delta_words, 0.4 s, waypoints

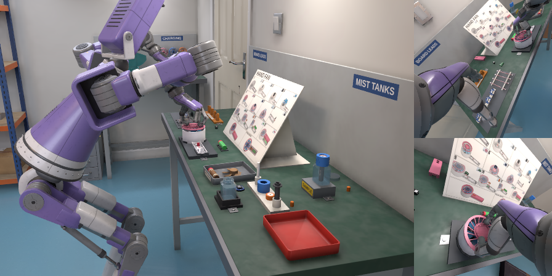R -58 413 1422, 0 100 1, 95 0 -30, 21, tips 16 21 107, 17 71 108, 6 45 62, -10 43 56. L -195 293 1786, 0 100 0, -93 0 36, 96, tips 15 12 123, 21 -106 124, 4 -106 125, -13 -107 122. Base. Camera 480, 0 31 95, 100 1 0

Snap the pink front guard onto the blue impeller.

R right 2 down 10 away 1 tipaway 2 cw 1 close 15t500506498i501493498m500500501r500500500 L right 0 B500500500
